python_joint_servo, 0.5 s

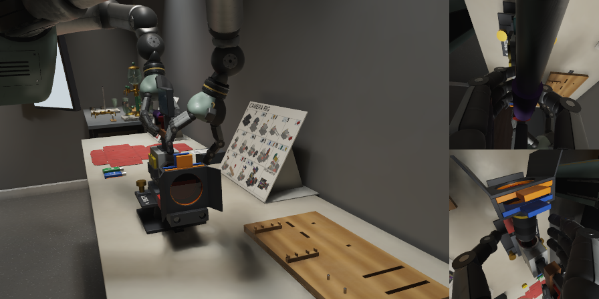R joints 107 43 -121 114 -63 29 -2, 396 -170 199, -36 24 -90, -87 27 42, 75, tips 0 -47 145, 23 46 147, 0 46 147, -23 46 146. L joints 101 30 -102 123 -60 7 -5, 396 0 235, -7 -33 -94, 99 -17 -2, 19, tips 0 19 144, 23 -17 146, 0 -17 147, -23 -17 146. Torso joints 879. Base. Camera -3 -1038 406, 48 85 -21, 86 -50 -5
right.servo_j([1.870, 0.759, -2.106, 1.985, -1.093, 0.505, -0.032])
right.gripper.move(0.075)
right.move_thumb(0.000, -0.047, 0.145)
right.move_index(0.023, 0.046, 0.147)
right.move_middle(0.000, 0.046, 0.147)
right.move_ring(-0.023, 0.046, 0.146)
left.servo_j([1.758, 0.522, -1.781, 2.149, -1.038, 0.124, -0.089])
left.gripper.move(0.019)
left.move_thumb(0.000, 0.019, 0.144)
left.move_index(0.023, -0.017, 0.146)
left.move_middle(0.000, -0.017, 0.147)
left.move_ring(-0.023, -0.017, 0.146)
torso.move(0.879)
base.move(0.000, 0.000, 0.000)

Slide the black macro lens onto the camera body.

right.servo_j([1.857, 0.760, -2.106, 1.990, -1.083, 0.489, -0.029])
right.move_index(0.023, 0.047, 0.147)
right.move_ring(-0.023, 0.047, 0.146)
left.servo_j([1.757, 0.523, -1.782, 2.148, -1.039, 0.124, -0.091])
left.gripper.move(0.004)
left.move_thumb(0.000, -0.019, 0.121)
left.move_index(0.023, 0.008, 0.135)
left.move_middle(0.000, 0.007, 0.136)
left.move_ring(-0.023, 0.006, 0.134)
